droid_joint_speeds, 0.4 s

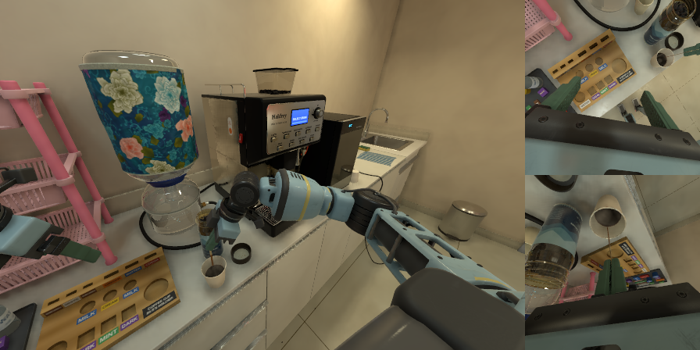R joints 82 36 -73 104 84 -70 162, 472 -64 173, 17 49 -86, -98 17 -10, 1. L joints 101 51 -74 113 88 -84 28, 464 193 291, 36 -23 -90, -56 -83 -1, 100. Torso joints 519. Base. Head -26 27. Camera 90 -40 574, 80 -39 -45, -44 -90 0

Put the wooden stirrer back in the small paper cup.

[-0.10, 0.43, 0.21, 0.01, 0.22, 0.18, -0.56, 0.96, 0.00, 0.00, 0.00, 0.00, 0.00, 0.00, 0.00, 0.09, 0.000, 0.000, 0.000, 0.000, 0.00, 0.00]
